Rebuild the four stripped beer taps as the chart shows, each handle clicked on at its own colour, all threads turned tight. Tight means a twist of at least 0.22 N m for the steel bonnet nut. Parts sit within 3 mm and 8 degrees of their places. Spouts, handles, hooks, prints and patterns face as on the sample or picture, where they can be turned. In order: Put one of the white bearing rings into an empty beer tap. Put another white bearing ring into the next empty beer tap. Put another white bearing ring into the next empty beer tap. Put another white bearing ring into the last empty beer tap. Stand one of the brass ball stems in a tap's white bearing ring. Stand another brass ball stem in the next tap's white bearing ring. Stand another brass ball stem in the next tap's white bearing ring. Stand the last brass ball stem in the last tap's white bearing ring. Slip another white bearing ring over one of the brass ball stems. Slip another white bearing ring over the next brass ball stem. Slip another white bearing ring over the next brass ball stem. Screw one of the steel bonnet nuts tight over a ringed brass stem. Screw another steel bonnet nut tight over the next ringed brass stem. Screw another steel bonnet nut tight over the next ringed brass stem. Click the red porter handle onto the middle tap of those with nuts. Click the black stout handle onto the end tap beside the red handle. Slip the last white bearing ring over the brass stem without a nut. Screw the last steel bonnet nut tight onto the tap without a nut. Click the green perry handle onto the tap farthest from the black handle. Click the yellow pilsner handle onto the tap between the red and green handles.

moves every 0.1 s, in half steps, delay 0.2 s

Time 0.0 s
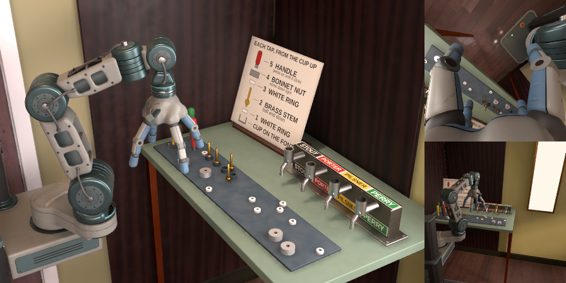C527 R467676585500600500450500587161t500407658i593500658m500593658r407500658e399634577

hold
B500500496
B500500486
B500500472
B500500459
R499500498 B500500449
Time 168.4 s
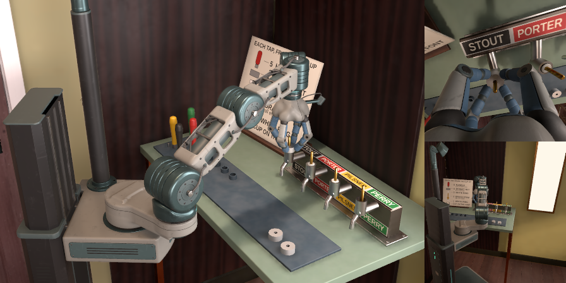C527 R554711658500600500450500414031t500475656i525500657m500525656r475500656e514655604

R501504502i486498493r513498494
R501506502i486498494m501486494r513498495
R498508501i486498494m501486494r513498495
R498510501i486498494m501486494r513498495
R501500502i486498494m501486494r513498495
Ri486498494m501486494r513498495
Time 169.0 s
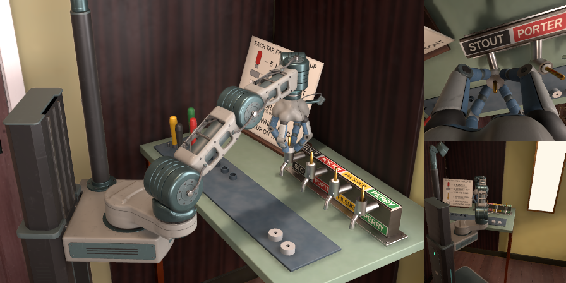C527 R554711658500600500450500414031t500475656i525500656m500525656r475500656e514655604

Ri486498493m501486493r513498494
Ri486498493m501486493r513498494
Ri486498493m501486493r513498494
Ri486498494m501486494r513498495
R501502502500516500500i486498494m501486494r513498495
R501502502500558500500i486498494m501486494r513498495
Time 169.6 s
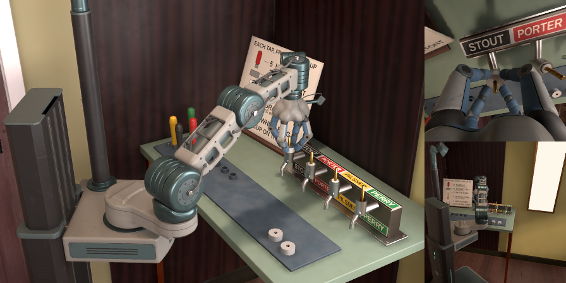C527 R554711658500600500450500414031t500475656i525500656m500525656r475500656e514655604

R501502502500594500500i486498494m501486494r513498495
R501502502500608500500i486498494m501485494r513498495
R501502502500610500500i486498494m501486494r513498495
R501502502499610498500i485498494m501485494r513498495
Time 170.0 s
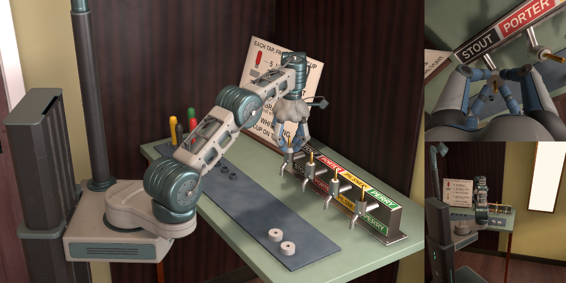C527 R554711658499600500421500439031t500475656i525500656m500525656r475500656e513655604

R501502502499610498500i485498494m501485494r513498495
R501502502500610500500i485498494m501485494r513498495
R501502502500610500500i485498493m501485493r513498494
R501502502500610500500i485498493m501486493r513498494
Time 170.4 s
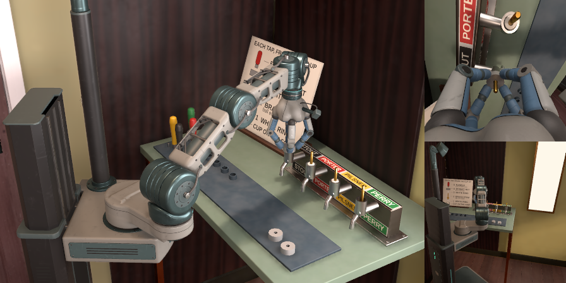C527 R554711658500600500403500525031t500475656i525500657m500525656r475500656e508653603

R501502502499610498500i485498493m501486493r513498494
R501502502500610500500i485498494m501486494r513498495
R501502502500610500500i485498494m501486494r513498495
R501502502500610500500i485498493m501486494r513498494
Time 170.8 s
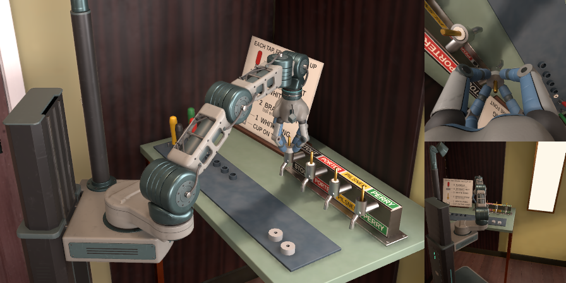C527 R554711658500600500453500588031t500475656i525500656m500525656r475500656e506652604

R501502502500610500500i485498493m501486494r513498494
R501502502500610500500i485498493m501486494r513498494
R501502502500608500500i485498493m501486494r513498494
R501502502500608500500i485498493m501486494r513498494e506490488
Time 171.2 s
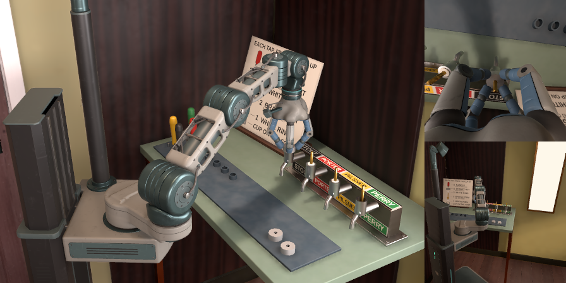C527 R554711658500600500532500595031t500475656i525500657m500525656r475500656e505655607

R501502502500610500500i485498493m501486494r513498494
R500502500501616502500i486498493m501487494r513498494
R501502502500612500500i486498493m501487494r513497494
R501502502500610500500i486497493m501487494r513497494
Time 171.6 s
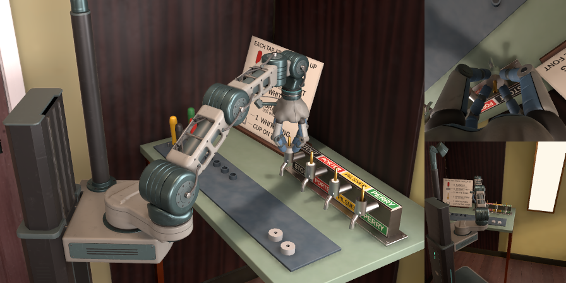C527 R554712658500600500585500552031t500475656i525500656m500525656r475500656e505654606

R501502502500610500500i486497494m501487494r514497495
R500502500500610500500i486497494m501487494r514497495e500504490
R500502500500608500500i486497494m501487494r514497494
R500502500502612499500i486497494m501486494r514497494e505496478
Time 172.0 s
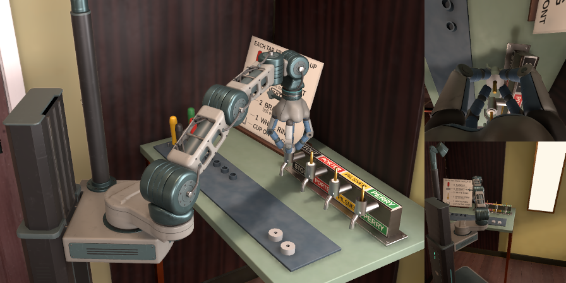C527 R554712658500600500596500472031t500475656i525500656m500525656r475500656e505656609

R501502502500612500500i485497493m501486494r513497494
R500502500502616499500i486497493m501486494r514497494
R501502502500612500500i486497493m501486494r514497494
R501502502500608500500i486497493m501486494r514497494e506496488
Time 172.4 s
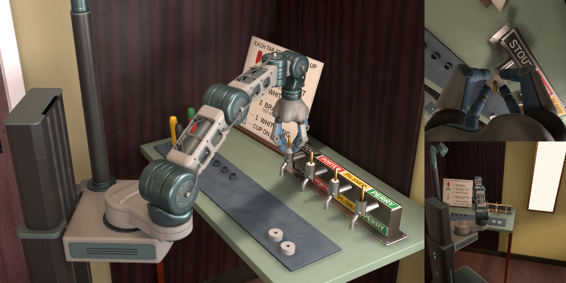C527 R554712658500600500536500407031t500475656i525500656m500525656r475500656e505655607

R501502502500598500500i486497493m501486494r514497494
R500502500502578499500i486497494m501486494r514497494
R501502502502550499500i486497494m501486494r514497494
R503502500500538500500i486497494m501486494r514497494
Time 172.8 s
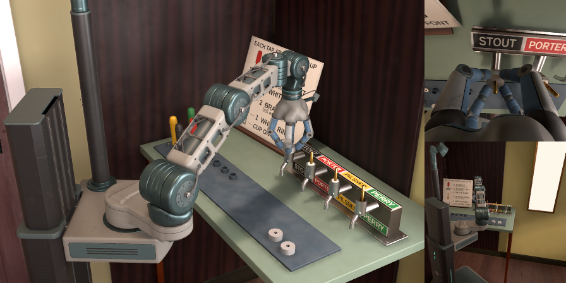C527 R554712658500600500463500407031t500475656i525500656m500525656r475500656e505655606

R501502502500536500500i486497494m501486494r514497494e504498492
R501502502500536500500i486497494m501486494r514497494
R500502500502552499500i485497494m501486494r514497495
R501502502500582500500i485497494m501486494r514497495
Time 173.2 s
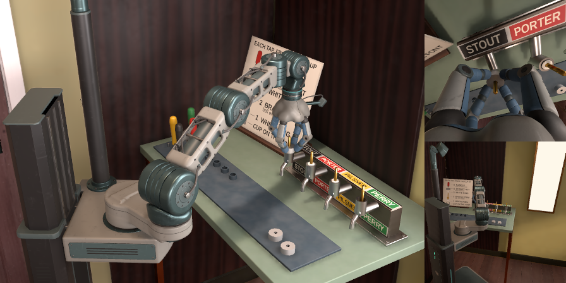C527 R554712658500600500440499420031t500475656i525500656m500525656r475500656e505655606

R501502502500578500500i485497494m501486494r514497495
R501502502499540498500i485497494m501486494r514497494
R500502500499510498500i485497494m501486494r514497494
Ri485497493m501486494r514497494
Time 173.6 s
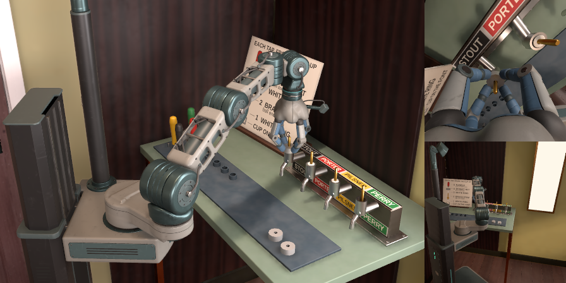C527 R554712658499600501409500458031t500475656i525500656m500525656r475500657e505657610

Ri485497493m501486494r514497494
Rt500504498i492499497m500493497r507499497
Rt500500501i500500501m500501500r501500500
Rt500498500i502500500m500502500r498500500
Rt500496500i504500500m500504500r496500500
hold
